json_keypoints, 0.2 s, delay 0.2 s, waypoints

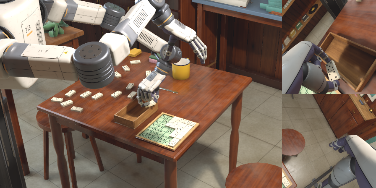R 625 17 375, 0 0 -100, 100 0 0, 96, tips 15 -12 123, 21 106 124, 4 106 125, -13 107 122, -28 104 102. L 468 237 70, 1 1 -100, 80 60 1, 30, tips 15 -15 124, 15 -75 125, 6 -45 62, -10 -43 56, -22 -42 51. Base. Camera 687 -1289 983, -14 86 -49, 99 13 -5
{"right": {"points": [624.7, 17.0, 494.5, 566.7, 16.9, 374.5, 682.7, 16.9, 374.5], "thumb": [14.9, -12.0, 123.1], "index": [21.1, 105.6, 124.2], "middle": [3.9, 106.3, 125.3], "ring": [-12.6, 106.7, 121.6], "little": [-28.1, 104.4, 102.2]}, "left": {"points": [467.6, 235.9, 189.7, 488.4, 251.7, 70.0, 448.5, 222.0, 69.5], "thumb": [14.8, -15.3, 124.4], "index": [15.2, -75.3, 125.3], "middle": [6.2, -44.8, 62.4], "ring": [-10.1, -43.2, 55.6], "little": [-22.0, -41.9, 51.2]}, "base": [0.0, 0.0, 0.000]}

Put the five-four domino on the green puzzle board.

{"right": {"points": [624.8, 17.0, 494.7, 566.8, 17.1, 374.6, 682.8, 17.0, 374.7]}, "left": {"points": [524.6, 200.3, 179.3, 534.6, 217.3, 59.6, 517.6, 187.1, 59.0], "thumb": [15.3, -27.9, 122.4], "index": [16.3, -63.3, 123.4], "middle": [6.3, -44.8, 62.3], "ring": [-10.2, -43.6, 55.3], "little": [-21.2, -40.9, 52.4]}, "base": [0.1, -0.1, 0.000]}
